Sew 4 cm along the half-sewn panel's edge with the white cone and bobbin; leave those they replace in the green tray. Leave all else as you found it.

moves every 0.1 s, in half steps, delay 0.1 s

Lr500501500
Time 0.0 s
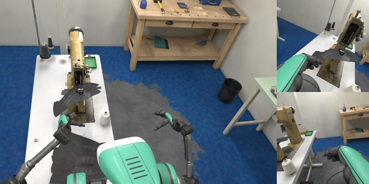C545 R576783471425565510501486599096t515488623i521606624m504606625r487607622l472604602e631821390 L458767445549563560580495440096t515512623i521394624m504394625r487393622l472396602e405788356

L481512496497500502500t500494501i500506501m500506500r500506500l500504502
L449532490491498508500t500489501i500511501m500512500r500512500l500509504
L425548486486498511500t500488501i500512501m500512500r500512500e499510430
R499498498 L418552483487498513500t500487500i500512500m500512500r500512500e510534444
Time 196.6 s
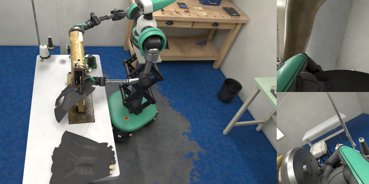C545 R421758634487537408401500514000t521544580i517547624m506544575r490540566l478539559e491762746 L441795541440510421539590481000t516462626i523449626m504447627r488453622l472451609e564798582

R508404467i499504501 L498504489
R553414479i499505501e485472502
R590446489i499505501e508484524
R606492492i500503500e526500533
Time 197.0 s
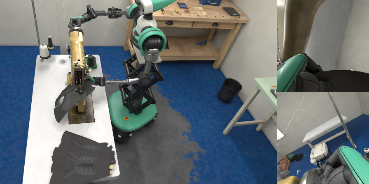C545 R418742634487538408401501514000t521544580i517550625m506544575r490540566l478539559e486756744 L441795541440510421539590482000t516462626i523449626m504447627r488453622l472451609e563798582

R597548493i500499499e539520537 L502500492
R575572488i501494498e539528528
R544556480i501493498
Ri501492497
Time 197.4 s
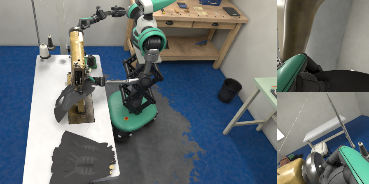C545 R434747637486537408401500515000t521544580i515558627m506544575r490540566l478539559e493757751 L441795541440510421539590481000t516462626i523449626m504447627r488452622l472451609e563799582

R515504474i502490497
Ri502490497
Ri502489497
Ri502488496
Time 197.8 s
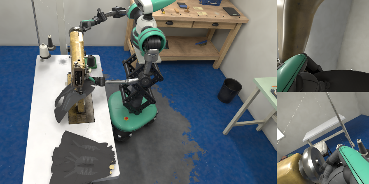C545 R435749637486538408401500515000t521544580i516558627m506544575r490540566l478539559e494758752 L441795541440510421539590482000t516462626i523449626m504447627r488452622l472451609e563799582

Ri502487496
Ri502486496
Ri502486495
Ri503485495
R508518471
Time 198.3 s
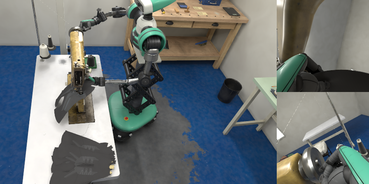C545 R435749637486538408401500515000t521544580i516557627m506544575r490540566l478539559e494758752 L441795541440510421540590482000t516462626i523449626m504447627r488452622l472451609e563799582

R489554464i503484494
R462572455
R433554445
R422506443i501493496e453500444 L501504490
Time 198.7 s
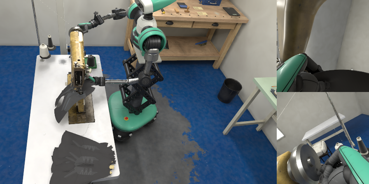C545 R427758636486537408401500515000t521544580i518545623m506544575r490540566l478539559e495761750 L441795542440510421539590481000t516462626i523449626m504447627r488453622l472451609e563799582

R433456445i500498499e445476447
R466420453i500502500e451468460 L498504489
R514402465i499503501e467468478
R561418476i499504501e488478500
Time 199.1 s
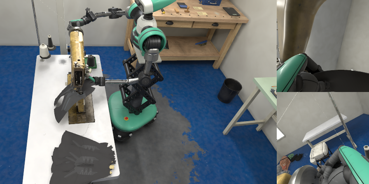C545 R415748633488538408401501514000t521542581i518542622m506544575r490540566l478539559e486757744 L441795541440510421539590481000t516462626i523449626m504447627r488453622l472451609e563799582

R595448485i499504501e510488520 L501502490
R607498490i500501500e526506531
R597552489i500499499e539522532
R563592480e538536519 L502504492
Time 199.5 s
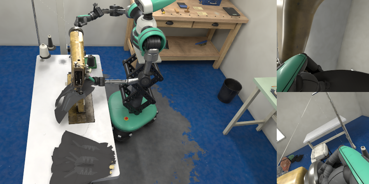C545 R430741636486537408401499515000t521544580i517552626m506544575r490540566l478539559e488753749 L441795541440510421539590481000t516462626i523449626m504447627r488453622l472451609e563798582

R512606466i500497499e523542495 L498504489
R463590452e497540469
R427552444i500499499e471526450
R419504442e452504443 L498504489
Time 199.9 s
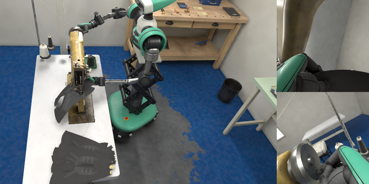C545 R427758636486537408401500515000t521544580i517551625m506544575r490540566l478539559e494760751 L440795541440510421539590481000t516462626i523449626m504447627r488453622l472451609e562798582

R434454447e446482444
R467420455i500501500e453470459
R514402465e469466481
R559418477i499503501e489474502 L498504489
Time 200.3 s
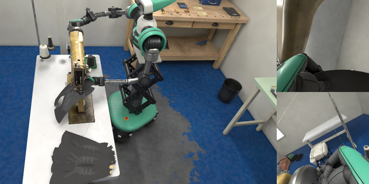C545 R415748633487538408401501514000t521544580i518545623m506544575r490540566l478539559e486756744 L440795541440510421539590481000t516462626i523449626m504447627r488453622l472451609e562799582

R596448487i499504501e511488521
R607498490i499504501e526506531
R597552489e537522533
R562592482i500498499 L502502492
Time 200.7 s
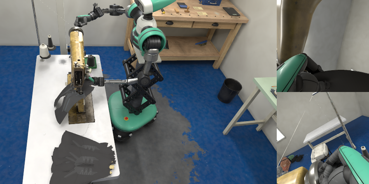C545 R430741636486537408401499515000t521544580i516557627m506544575r490540566l478539559e488752749 L440795541440510421539590482000t516462626i523449626m504447627r488452622l472451609e562798581

R511606469
R463592457i501496499
R427554447i501495499 L497504488
R419506447i501494498e454498446 L498504489
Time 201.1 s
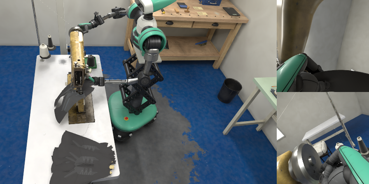C545 R428758635486537408401500515000t521544580i516557627m506544575r490540566l478539559e494759751 L440795541440510421539590481000t516462626i523449626m504447627r488452622l472451609e562799582

R433454450i501494498
R466420457i501494498 L499504491
R512402466i501494497 L498504489e499500491
R560414483i501493497 Le500498488
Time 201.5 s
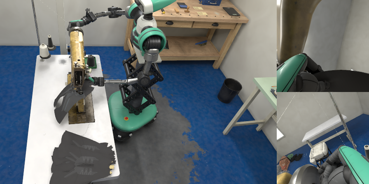C545 R415748632487538408401501514000t521544580i516552625m506544575r490540566l478539559e486755744 L439795541440510421539590482000t516462626i523449626m504447627r488452622l472451609e562798581

R597446493i502491497
R609498497e529498539 L503498493
R599556497i503480495 L503500493
R564594486i503476494
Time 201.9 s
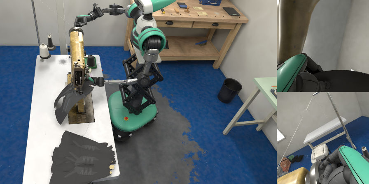C545 R430741635485538408401499516000t521544580i515565628m506544575r490540566l478539559e488751749 L439795540440510421539590482000t516462626i523449626m504447627r488452622l472451609e561798580

R514604473i503477494 L499502491
R465590459i504478494 L498504489
R428556449i503480494e471520454
R421506446i503481493e453498447 L498504489
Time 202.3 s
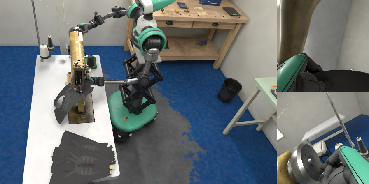C545 R427758636486537408401500515000t521544580i517551626m506544575r490540566l478539559e493758751 L439795541440510421539590481000t516462626i523449626m504447627r488452622l472451609e561798580

R435456446i503486494e446478449
R467418452i502488494e454468460
R514398463i500493496e471464480 Le499496491
R562414475i501495497e490474504 L501504490
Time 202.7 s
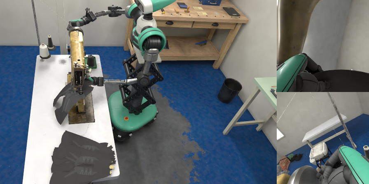C545 R414748633487538408401501514000t521542581i519539621m506544575r490540566l478539559e485753745 L438795541440510421539590482000t516462626i523449626m504447627r488453622l472451609e561798580

R601448484i501496498e511488521
R612496486i501495497 L502504492
R600548482i501495497
R573570478i501494497
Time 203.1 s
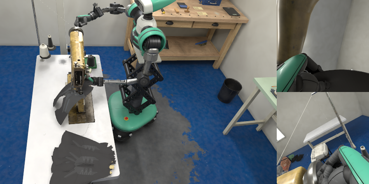C545 R430741637486538408401500515000t521544580i518544623m506544575r490540566l478539559e488749751 L438795540440510421539590481000t516462626i523449626m504447627r488453622l472451609e560798579

R545550470i500497499
L500504488
hold
Ri501494498
